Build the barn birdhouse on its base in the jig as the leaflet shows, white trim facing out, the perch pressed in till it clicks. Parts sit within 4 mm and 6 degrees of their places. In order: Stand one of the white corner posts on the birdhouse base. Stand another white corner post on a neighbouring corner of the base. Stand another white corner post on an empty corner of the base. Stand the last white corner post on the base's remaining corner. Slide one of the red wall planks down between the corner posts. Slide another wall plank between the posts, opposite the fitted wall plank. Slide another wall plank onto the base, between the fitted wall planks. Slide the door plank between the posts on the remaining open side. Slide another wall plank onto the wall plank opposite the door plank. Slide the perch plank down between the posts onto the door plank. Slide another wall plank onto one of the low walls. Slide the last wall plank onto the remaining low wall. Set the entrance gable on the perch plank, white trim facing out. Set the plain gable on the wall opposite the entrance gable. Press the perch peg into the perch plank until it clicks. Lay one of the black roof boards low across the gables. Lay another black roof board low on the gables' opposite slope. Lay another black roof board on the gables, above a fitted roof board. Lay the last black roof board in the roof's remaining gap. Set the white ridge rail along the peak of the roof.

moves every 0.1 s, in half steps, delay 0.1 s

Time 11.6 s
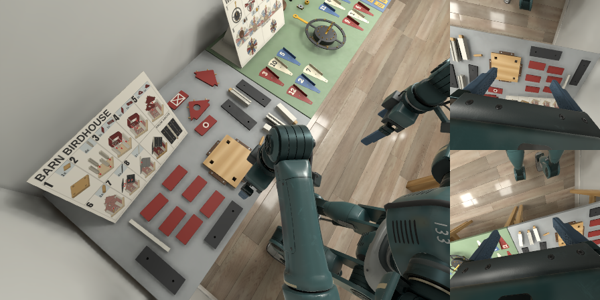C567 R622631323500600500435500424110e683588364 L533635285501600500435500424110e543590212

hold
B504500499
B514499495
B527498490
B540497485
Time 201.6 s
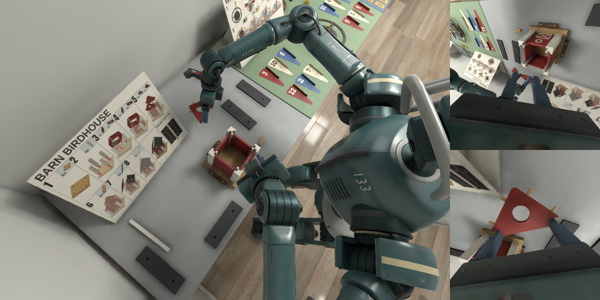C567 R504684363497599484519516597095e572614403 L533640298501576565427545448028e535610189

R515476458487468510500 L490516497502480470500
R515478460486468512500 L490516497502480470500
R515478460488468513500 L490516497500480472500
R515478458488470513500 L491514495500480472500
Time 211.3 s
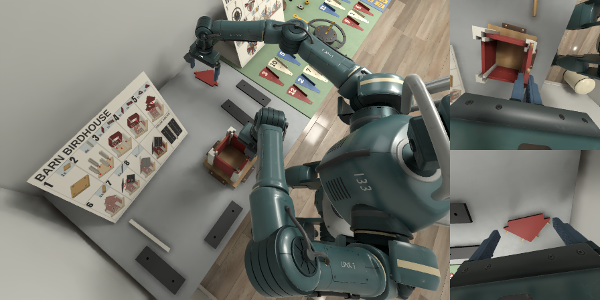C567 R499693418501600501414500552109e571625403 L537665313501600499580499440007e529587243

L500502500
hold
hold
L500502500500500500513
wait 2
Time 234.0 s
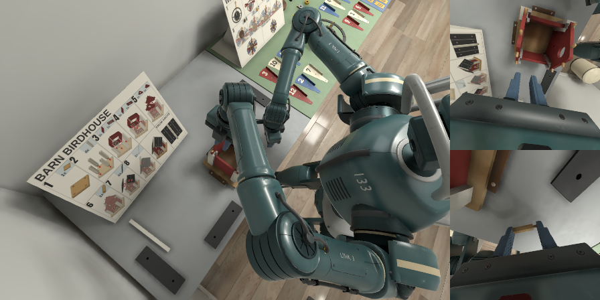C567 R568702344518598501488501599046e579619410 L512653315494599491579499439020e530587248

hold
hold
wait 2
R500506500
R500512500
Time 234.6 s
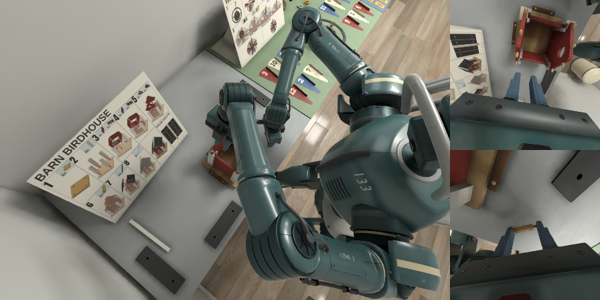C567 R568702344518598501487501599046e579619410 L512653315494599491579499439020e530587248

R500514500
R500512500
R500508500502500500500
R500506500502500500514
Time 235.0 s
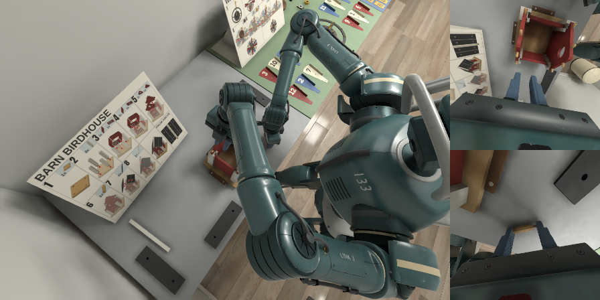C567 R568705344518598501487501599046e579621409 L512653315494599491579499439020e530587248

hold
hold
hold
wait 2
R500486500
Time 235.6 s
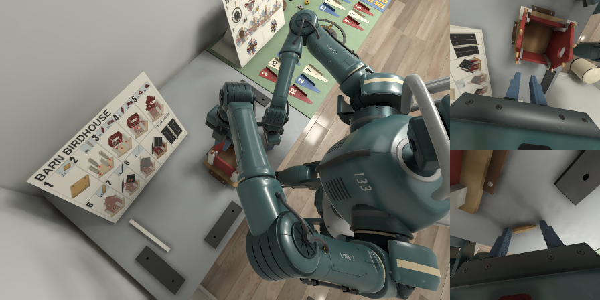C567 R568706344518598502487500599060e578621409 L512653315494599491579499439020e530587248

R498472500
R496460500
R496454500
R496458500
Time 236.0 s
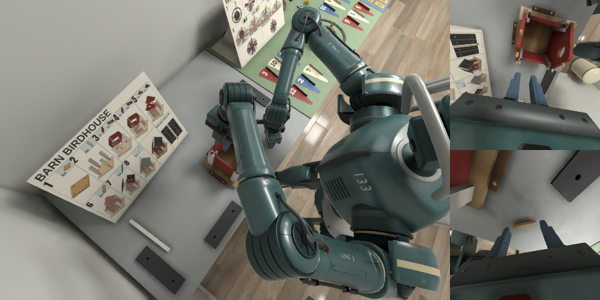C567 R568700344518598502487500599060e579619409 L512653315494599491579499439020e530587248

R498466500
R498478500
R498488500
hold
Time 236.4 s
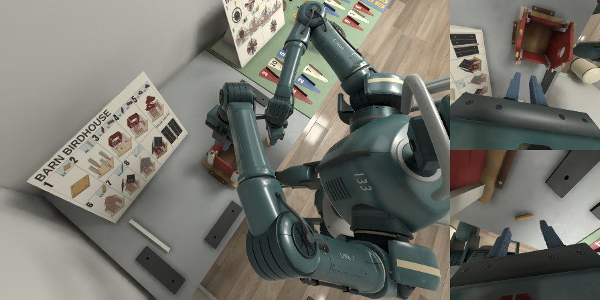C567 R567693344518598502487500599060e581615410 L512653315494599491579499439020e530587248

hold
hold
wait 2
B496498500
B485492500
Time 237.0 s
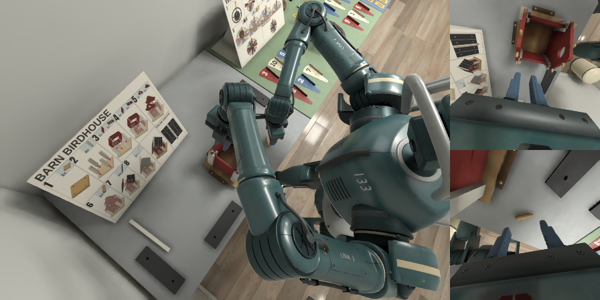C567 R567692344518598502487500599060e581615410 L512653315494599491579499439020e530587248

B471485500
B463481499
B464482499
B474487500
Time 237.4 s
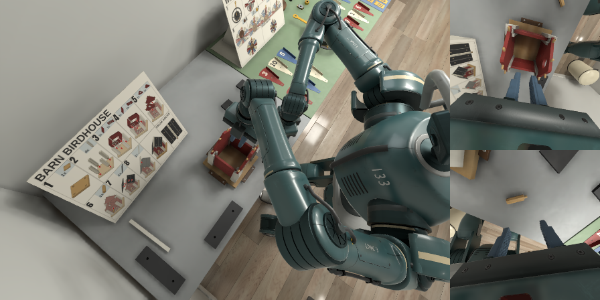C567 R581692347518598502487500599060e592615413 L527653319494599491579499439020e541587251

B489494500
R496500500
hold
hold
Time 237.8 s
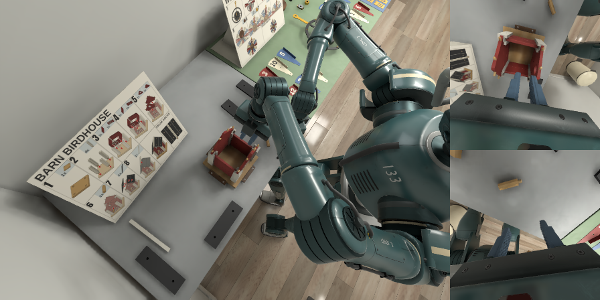C567 R586692349518598502487500599060e600615415 L531653320494599491579499438020e549587253

hold
hold
hold
R491490521 L519492494506492501506
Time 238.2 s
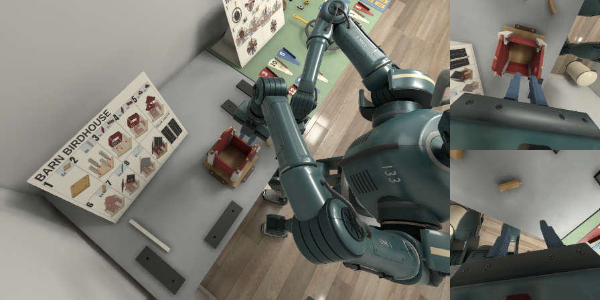C567 R586692349518598502487500599060e600615415 L531653320494599491579499439020e548587253

R482478546 L538486489514484502500
R474468565 L554486491518478500500
R470464575 L561492496522472499500
R473468569 L562502504523470497500
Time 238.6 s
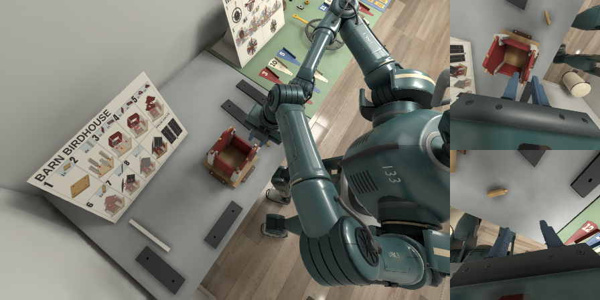C567 R582687360518598502487500599060e608614419 L541650318494600501586505450026e549584246

R481476556 L563516510523470497500
R487484537 L564532516523470495500e508488487
R492490519 L566542518525470495500
R495496509 L566550520525470493500
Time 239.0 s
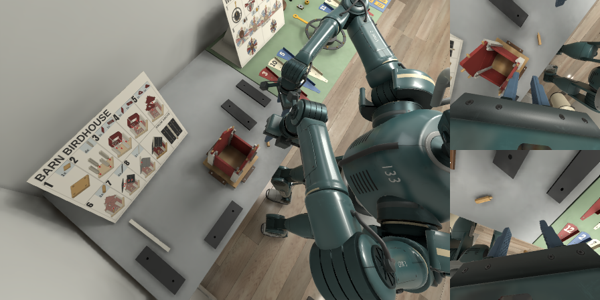C567 R578682370518598502487500599060e617613423 L555655321495598517596510473026e551581240

L562556524525472491500
L551564531525472491500
L538572535525474491500
L521584541525476491500
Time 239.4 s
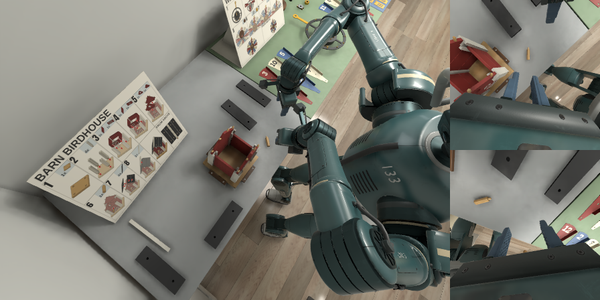C567 R577682371518598502487500599060e618613423 L567668327494594535600508496026e552580244

L505592543523478491500
L495582538517484492500
L490562531513488494500
L489540521508492497500
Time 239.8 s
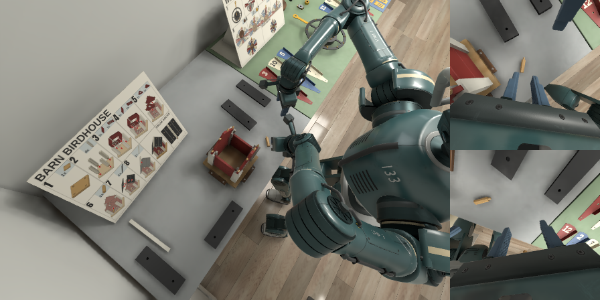C567 R577682371518598502487500599060e618613423 L568687336494588547599501510026e548590256

L493524511
L496510503502498500500
hold
L498500500
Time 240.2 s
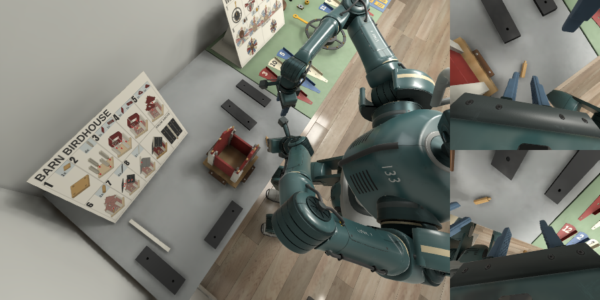C567 R577682371518598502487500599060e618613423 L567691338494587550599500513026e544599257

hold
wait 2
L500510502
L499524506
L499538510e496526518
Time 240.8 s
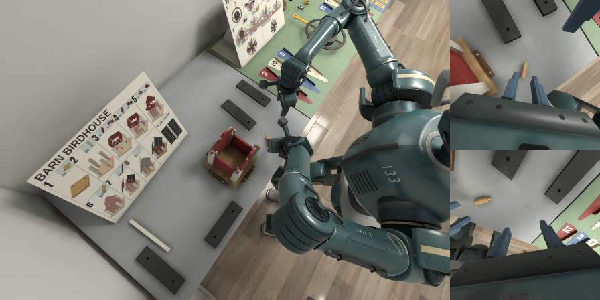C567 R577682371518598502487500599060e618613423 L567692338494587550599500513026e544600257

L497544512e496534520
L497540512
L499532508
L499522506
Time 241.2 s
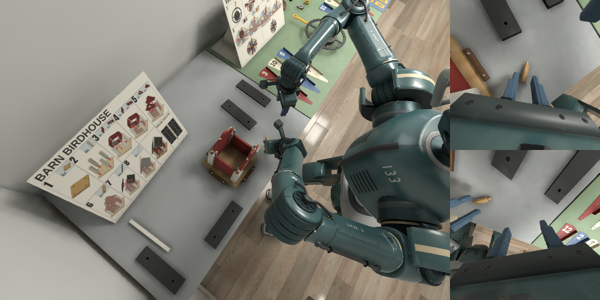C567 R577682371518598502487500599060e618613423 L566701340494587549599500513026e543607261

L500514504
L500508502
hold
hold
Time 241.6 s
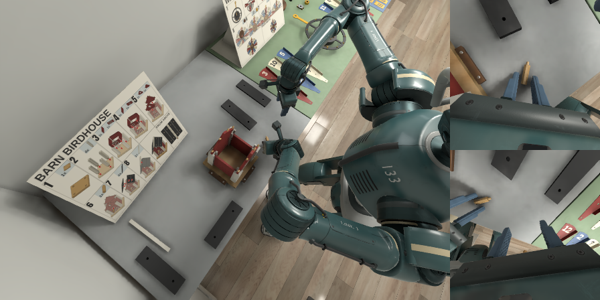C567 R577682371518598502487500599060e618613423 L566705341494587549599500513026e542611262

L500500500500500500474
hold
hold
hold
